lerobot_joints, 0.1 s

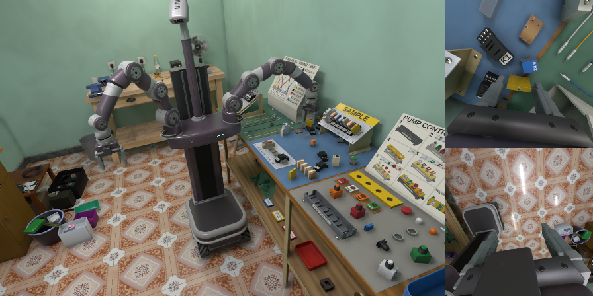R joints 60 12 17 106 0 45 -60, 240 -495 142, 0 0 -100, 0 -100 0, 94. L joints 83 45 12 74 0 49 29, 125 678 49, 0 0 -100, -93 -37 0, 60. Torso joints 633. Base. Camera 1386 -256 776, -83 22 -51, 31 94 -10
{"right_j1.pos": 59.7, "right_j2.pos": 12.0, "right_j3.pos": 17.2, "right_j4.pos": 105.8, "right_j5.pos": 0.0, "right_j6.pos": 45.1, "right_j7.pos": -59.7, "right_grip.pos": 100, "left_j1.pos": 82.5, "left_j2.pos": 45.2, "left_j3.pos": 12.0, "left_j4.pos": 73.6, "left_j5.pos": 0.2, "left_j6.pos": 49.3, "left_j7.pos": 29.3, "left_grip.pos": 64, "t1.pos": 633.2, "forward.pos": 0.0, "left.pos": 0.0, "turn_left.pos": 0.0}

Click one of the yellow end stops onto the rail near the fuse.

{"right_j1.pos": 59.7, "right_j2.pos": 12.0, "right_j3.pos": 17.2, "right_j4.pos": 105.8, "right_j5.pos": 0.0, "right_j6.pos": 45.1, "right_j7.pos": -59.6, "right_grip.pos": 100, "left_j1.pos": 82.5, "left_j2.pos": 45.4, "left_j3.pos": 12.5, "left_j4.pos": 73.7, "left_j5.pos": 0.1, "left_j6.pos": 48.1, "left_j7.pos": 29.4, "left_grip.pos": 64, "t1.pos": 633.2, "forward.pos": -0.1, "left.pos": 0.0, "turn_left.pos": 0.0}
